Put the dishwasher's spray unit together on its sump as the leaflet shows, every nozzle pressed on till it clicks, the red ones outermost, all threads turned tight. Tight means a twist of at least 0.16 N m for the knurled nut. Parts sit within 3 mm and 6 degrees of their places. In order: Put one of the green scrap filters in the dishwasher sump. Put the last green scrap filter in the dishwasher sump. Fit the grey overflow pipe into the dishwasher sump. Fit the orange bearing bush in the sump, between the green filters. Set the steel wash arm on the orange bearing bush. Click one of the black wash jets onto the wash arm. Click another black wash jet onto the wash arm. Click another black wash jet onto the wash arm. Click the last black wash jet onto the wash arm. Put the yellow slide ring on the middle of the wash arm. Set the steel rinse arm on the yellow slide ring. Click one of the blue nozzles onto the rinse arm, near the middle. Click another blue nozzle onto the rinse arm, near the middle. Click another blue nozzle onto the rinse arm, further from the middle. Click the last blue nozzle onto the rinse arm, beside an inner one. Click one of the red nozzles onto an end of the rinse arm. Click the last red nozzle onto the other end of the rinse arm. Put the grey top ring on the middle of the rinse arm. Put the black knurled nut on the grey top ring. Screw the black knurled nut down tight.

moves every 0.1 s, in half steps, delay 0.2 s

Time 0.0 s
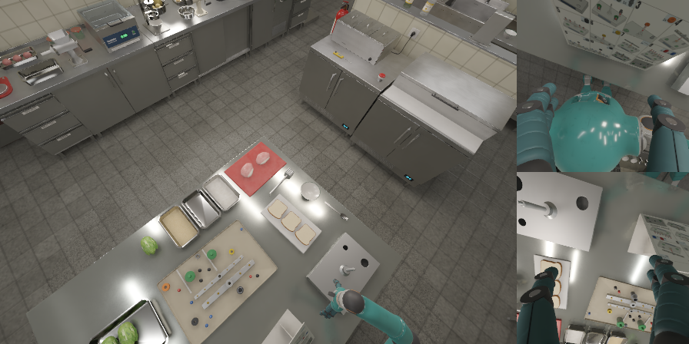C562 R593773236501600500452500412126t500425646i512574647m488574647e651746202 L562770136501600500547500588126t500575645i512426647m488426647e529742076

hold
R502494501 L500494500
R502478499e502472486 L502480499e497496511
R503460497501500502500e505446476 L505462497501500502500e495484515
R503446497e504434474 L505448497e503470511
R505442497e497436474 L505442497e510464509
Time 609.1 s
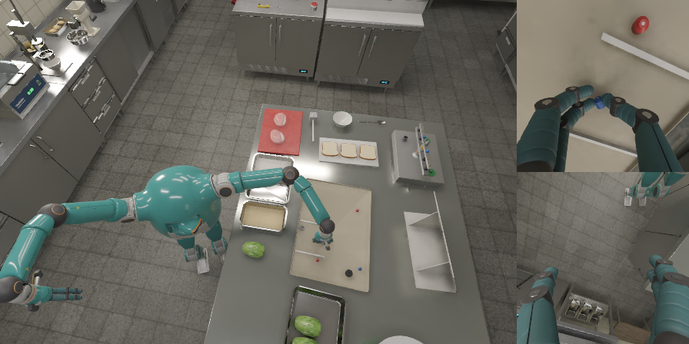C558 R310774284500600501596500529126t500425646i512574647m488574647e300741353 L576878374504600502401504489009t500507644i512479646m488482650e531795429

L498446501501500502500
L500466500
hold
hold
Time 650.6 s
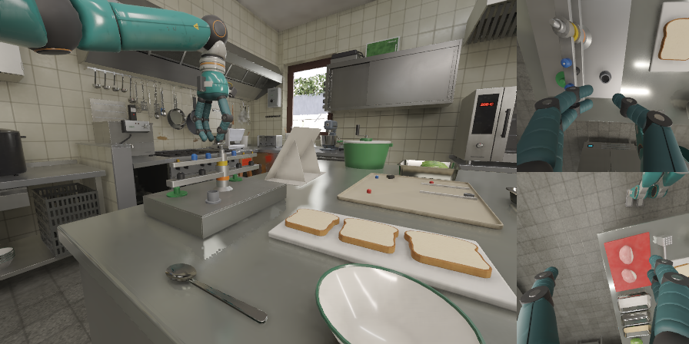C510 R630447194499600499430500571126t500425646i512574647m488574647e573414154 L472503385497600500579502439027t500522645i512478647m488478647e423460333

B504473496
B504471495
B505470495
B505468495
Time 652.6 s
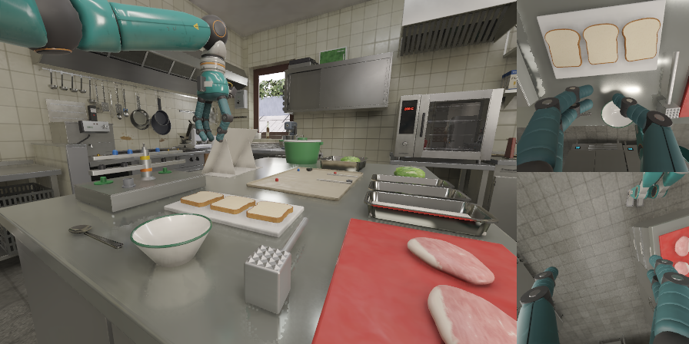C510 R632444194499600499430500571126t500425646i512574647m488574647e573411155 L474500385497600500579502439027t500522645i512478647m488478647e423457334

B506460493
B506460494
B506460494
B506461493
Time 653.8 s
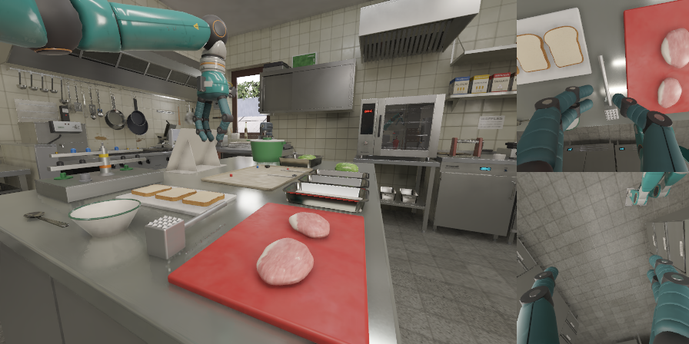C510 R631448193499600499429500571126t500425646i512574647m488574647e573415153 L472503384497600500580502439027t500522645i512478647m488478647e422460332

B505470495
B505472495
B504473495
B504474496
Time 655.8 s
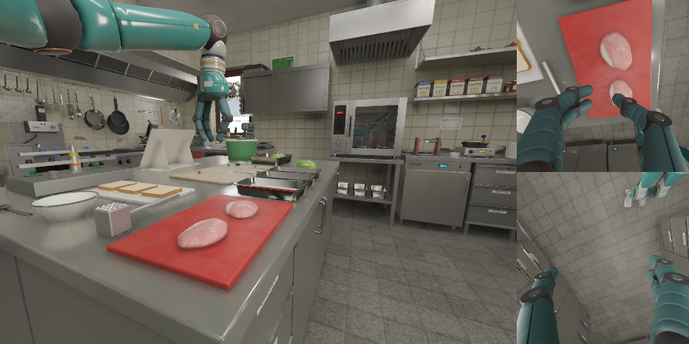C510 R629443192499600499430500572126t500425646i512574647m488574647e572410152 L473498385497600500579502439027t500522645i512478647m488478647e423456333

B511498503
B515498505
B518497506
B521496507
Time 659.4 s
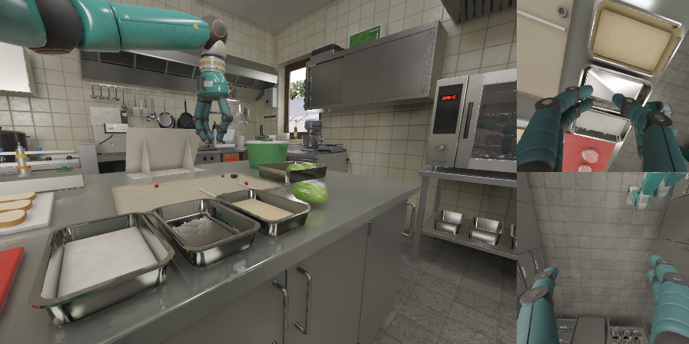C510 R634447198499600499428500570126t500425646i512574647m488574647e574414153 L473502386497600500580502441027t500522645i512478647m488478647e423459331

B574490524
B573490524
B572490524
B572490523
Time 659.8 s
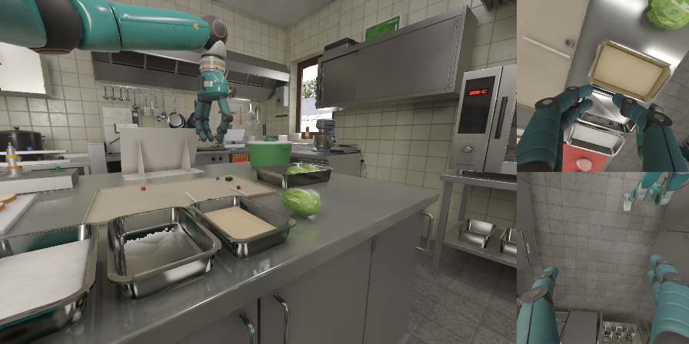C510 R635447200499600499428500569126t500425646i512574647m488574647e576414154 L472502387497600500581502441027t500522645i512478647m488478647e423460331

B570490523
B568490523
B567490522
B565491521
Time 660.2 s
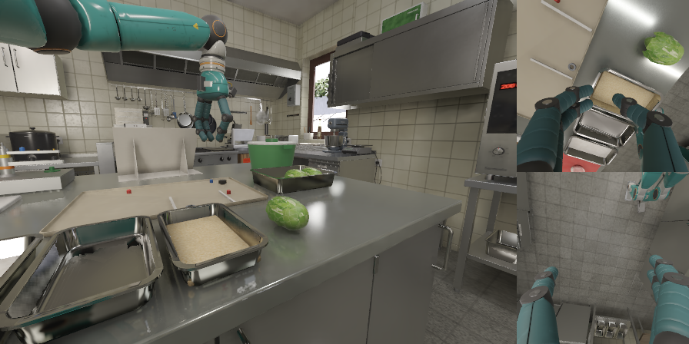C510 R631448198499600499429500570126t500425646i512574647m488574647e575415156 L470503387497600500580502440027t500522645i512478647m488478647e422460334

B563491521
B561491520
B559492519
B557492518
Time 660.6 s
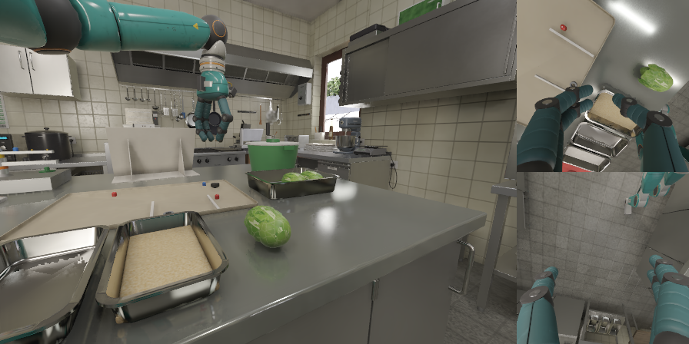C510 R634446198499600499429500571126t500425646i512574647m488574647e575412154 L475501388497600500580502440027t500522645i512478647m488478647e425458334

B554492518
B551492517
B549493516
B547493515
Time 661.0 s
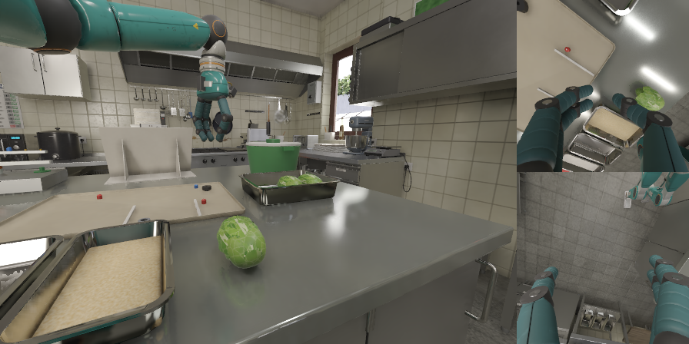C510 R632446198499600499429500570126t500425646i512574647m488574647e573412154 L471501386497600500580502440027t500522645i512478647m488478647e422458332

B544494515
B541494514
B538494512
B535495511
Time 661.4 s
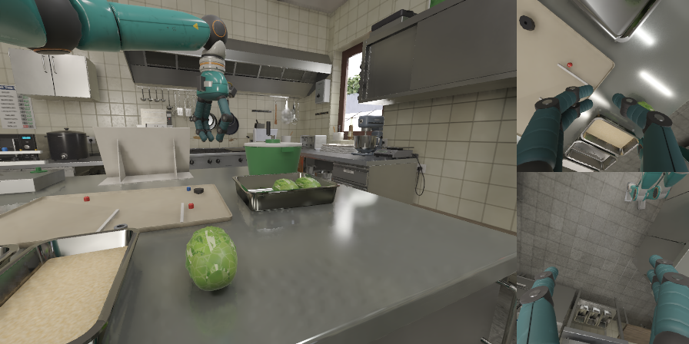C510 R632445197499600499429500570126t500425646i512574647m488574647e573412154 L472500387497600500580502440027t500522645i512478647m488478647e423458333

B531496510
B528496509
B525496508
B522496508
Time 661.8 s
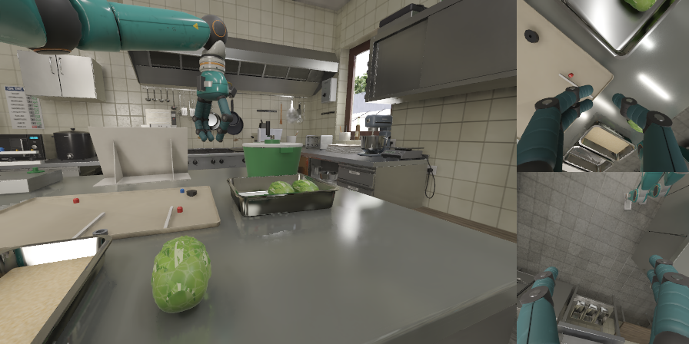C510 R630443197499600499430500571126t500425646i512574647m488574647e573409156 L472498388497600500579502439027t500522645i512478647m488478647e423455336

B518497506
B515498505
B512498504
B508499503
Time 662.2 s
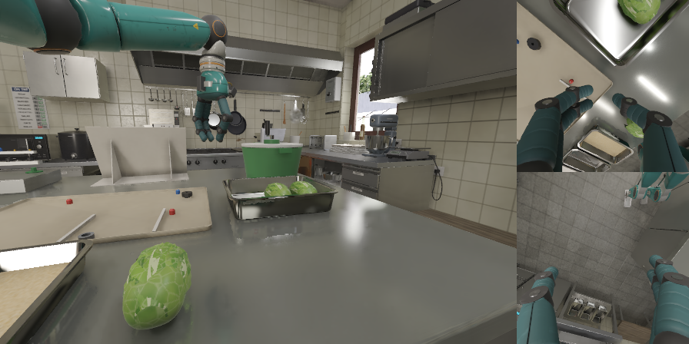C510 R625449195499600499430500571126t500425646i512574647m488574647e568416154 L467504386497600500579502439027t500522645i512478647m488478647e418462334

B504499501
hold
hold
hold
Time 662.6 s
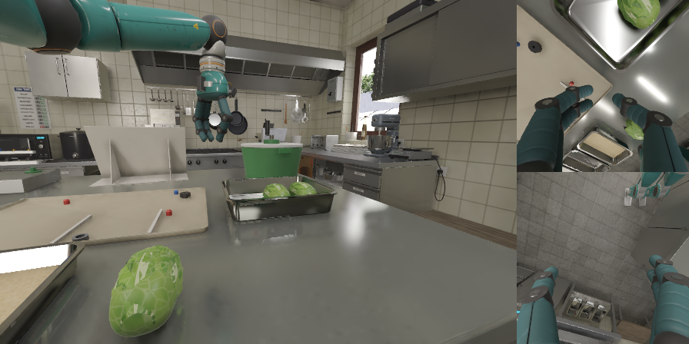C510 R629447195499600499430500571126t500425646i512574647m488574647e572414154 L471503387497600500579502439027t500522645i512478647m488478647e422460334

hold
hold
hold
hold
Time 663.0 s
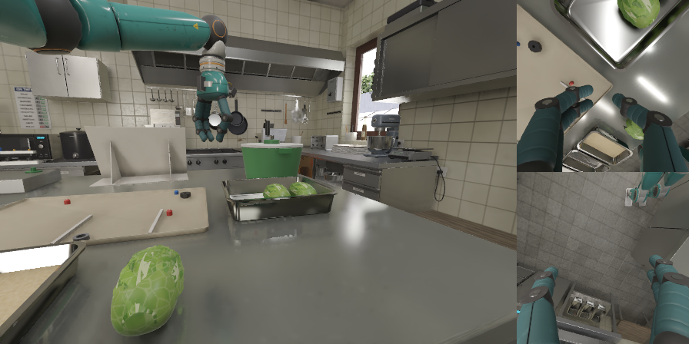C510 R629447195499600499430500571126t500425646i512574647m488574647e572414155 L471503387497600500579502439027t500522645i512478647m488478647e422460334

hold
B502504501
B506512503
B511520504
B513524505
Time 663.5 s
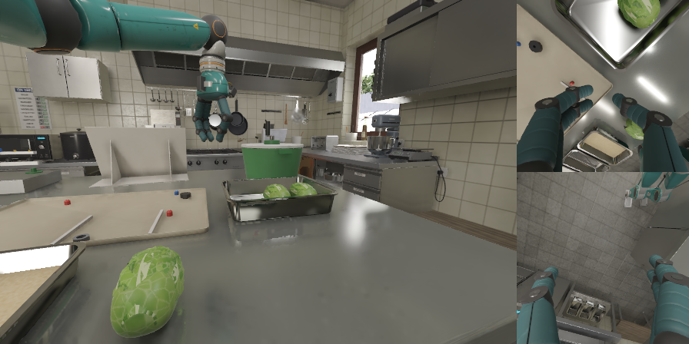C510 R628448196499600500430500571126t500425646i512574647m488574647e572414155 L471502387497600500579502439027t500522645i512478647m488478647e422460335

B512523505
B509516504
hold
hold
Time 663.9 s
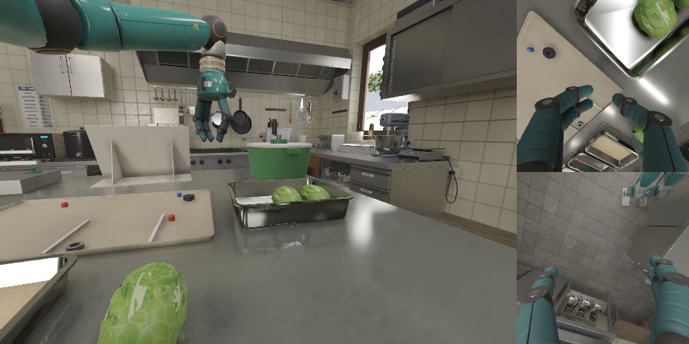C511 R629447200499600499429500571126t500425646i512574647m488574647e574414156 L471503390497600499580502439027t500522645i512478647m488478647e423460336

hold
hold
hold
hold
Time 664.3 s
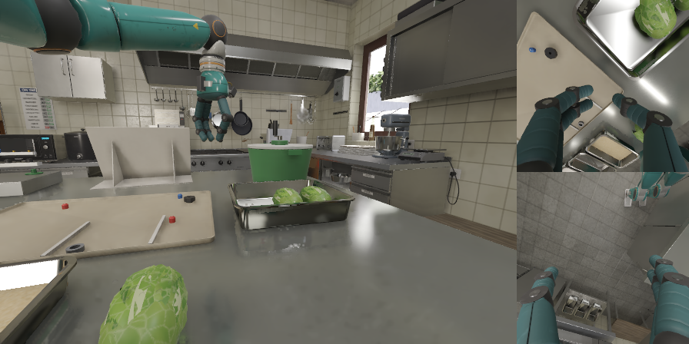C510 R630447198499600499430500571126t500425646i512574647m488574647e573414158 L472502389497600500579502439027t500522645i512478647m488478647e423460337

hold
hold
hold
hold
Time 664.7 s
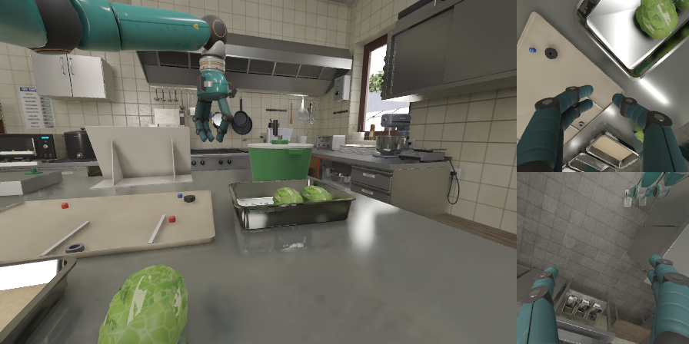C511 R629447194499600499430500571126t500425646i512574647m488574647e572414153 L471502385497600500579502439027t500522645i512478647m488478647e422459332

L486492516504498500500i500501500m500501500
L470486532508494500500t500496499i500503499m500503499
L454502552514488502500t500499500i500501500m500501500
L442524566518484502500m500501500
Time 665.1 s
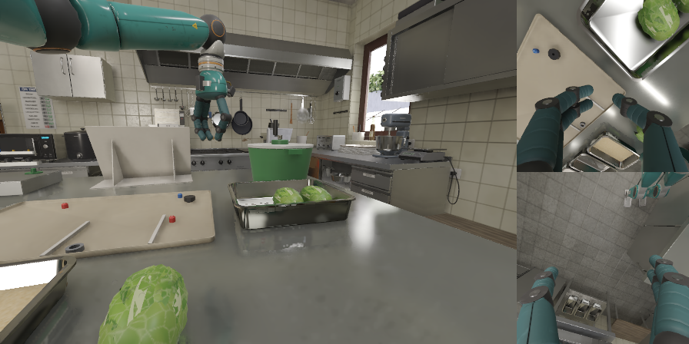C511 R630447198499600499430500571126t500425646i512574647m488574647e573414157 L470501391497600502580503440027t500522645i512479647m488478647e423459336

L438540572520482502500
L438546572522484502500
L438552570524484500500
L440554568524482500500
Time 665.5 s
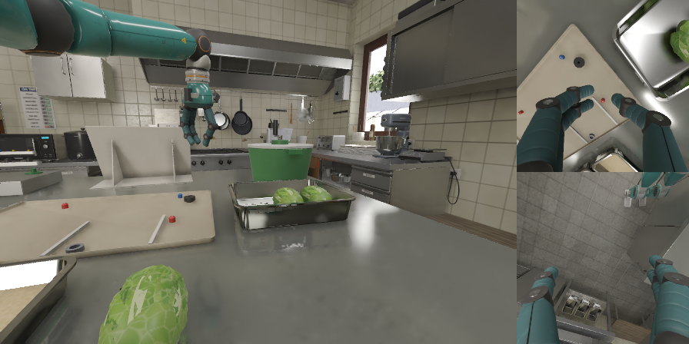C511 R629447194499600499430500571126t500425646i512574647m488574647e572414153 L457506401495599514586512451024t500521645i512479647m488480647e420460332

L442556568524482500500
L444560566524484498500
L444564564524484496500
L446568564524484496500
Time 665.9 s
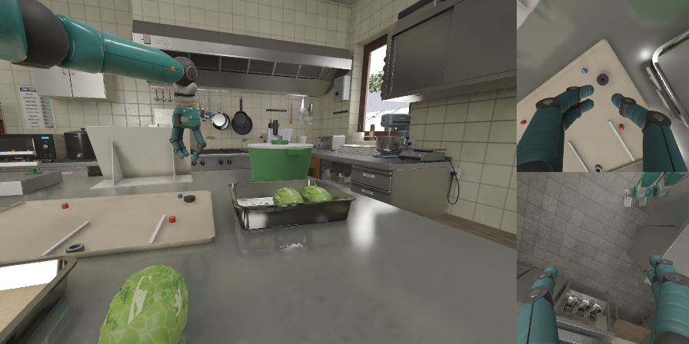C511 R629447194499600499430500571126t500425646i512574647m488574647e572414153 L445516415492596528591518463024t500521645i512479647m488480647e417465331

L450572560524484496500
L456574552522484496500
L468566538518488498500
L480552522512494498500
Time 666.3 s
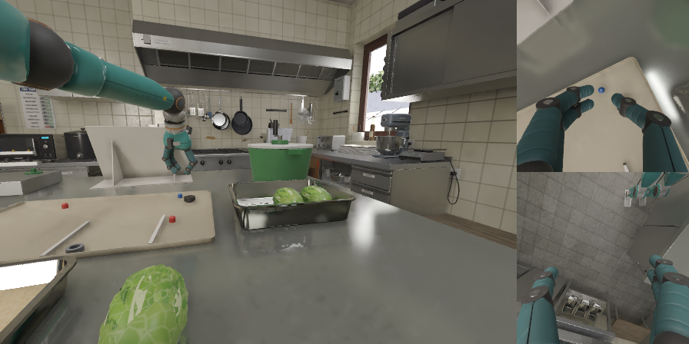C511 R629447194499600499430500571126t500425646i512574647m488574647e572414153 L433530429490590543595521477024t500521645i512479647m488480647e417472332

L492530510
hold
hold
hold
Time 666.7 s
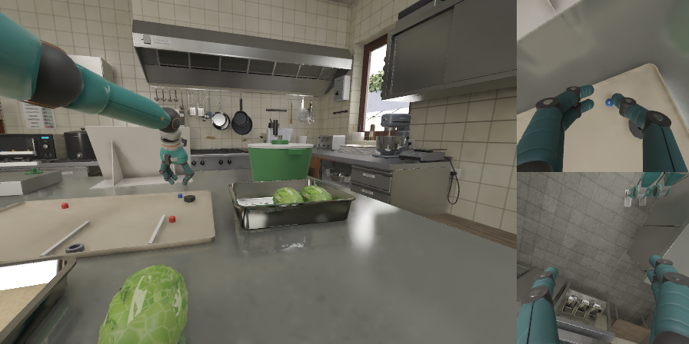C511 R629447194499600499430500571126t500425646i512574647m488574647e572414153 L428541435489586550597521484024t500521645i512479647m488480647e419479333

L500512496
L500526494
L500530496
L502530498
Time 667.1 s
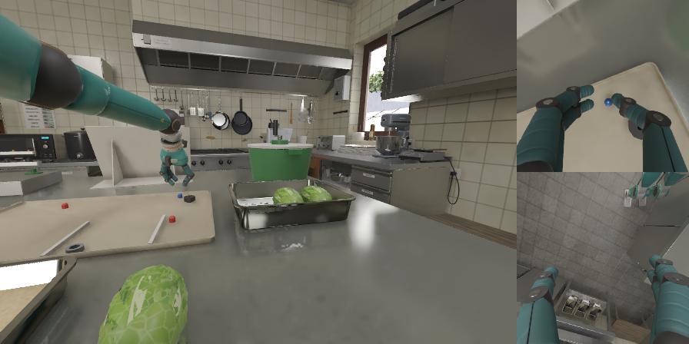C511 R630447198499600499430500571126t500425646i512574647m488574647e573414157 L429543438489586550596521484024t500521645i512479647m488480647e420479337

L500528500
L500528500
L500524500
L500516500
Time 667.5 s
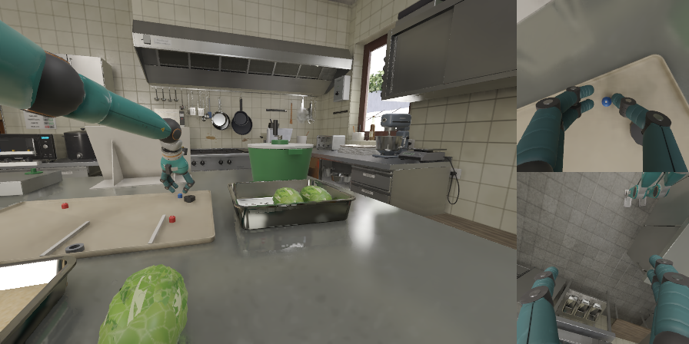C511 R629447194499600499430500571126t500425646i512574647m488574647e572414153 L428549434489586550596521484024t500521645i512479647m488480647e419482333

L500506500
hold
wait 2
Lt500502501
hold
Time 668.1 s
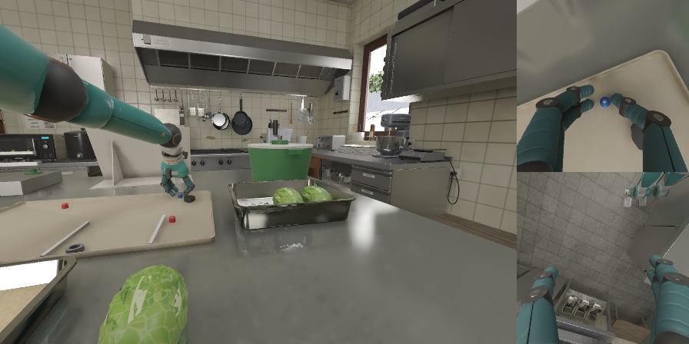C511 R629447194499600499430500571126t500425646i512574647m488574647e572414153 L428552434489586550597521484024t500521645i512479647m488480647e420484333

hold
Lt500498500m500504501
Lt500496502
Lm500505501
Lm500506500
Lm500507499
L498504500m500507498
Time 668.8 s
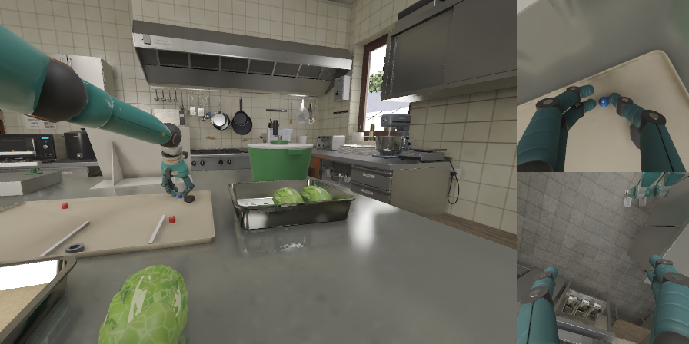C511 R630447198499600499430500571126t500425646i512574647m488574647e573414157 L429552438490586550597521484019t500518646i512479647m488483648e421484337

Lm500507498
Lm500508498
Lm500508498
Lm500508497
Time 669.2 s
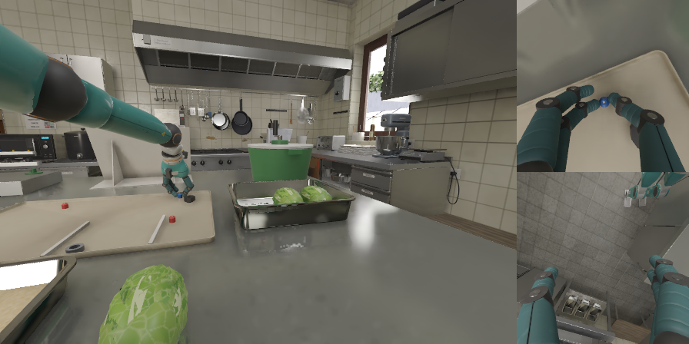C511 R629447194499600499430500571126t500425646i512574647m488574647e572414153 L428551434490586551597521484015t500517647i512479647m488489647e420484333

Lm500509496
Lm500509496
Lm500509496
Lm500509496
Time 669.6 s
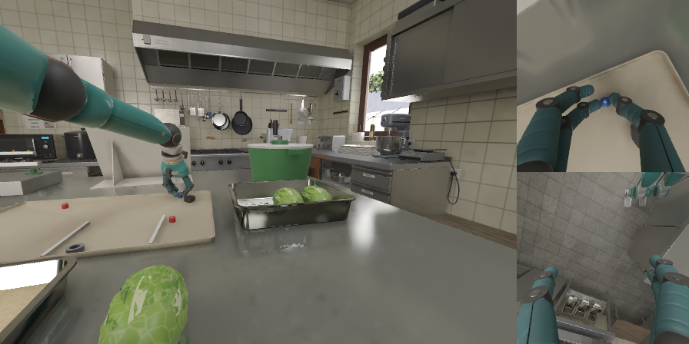C511 R629447194499600499430500571126t500425646i512574647m488574647e572414153 L428551434490586551597521484015t500518647i512479647m488491646e420484333

L500504500
L500496500
L500484500
L500466500
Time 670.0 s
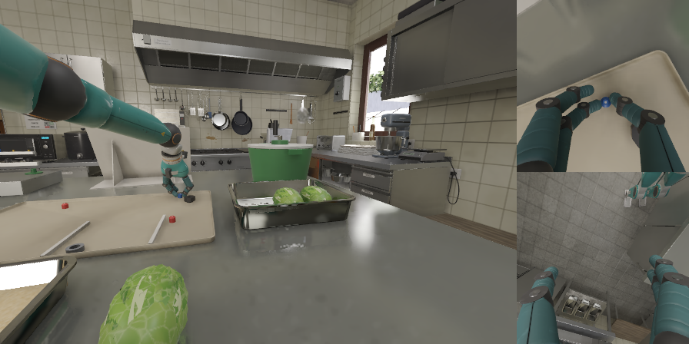C511 R629447194499600499430500571126t500425646i512574647m488574647e572414153 L428551434490586550597521484015t500518648i512479647m488492646e420484333

L500458500m500508497
L500472500m500507498
Lm500506498
hold
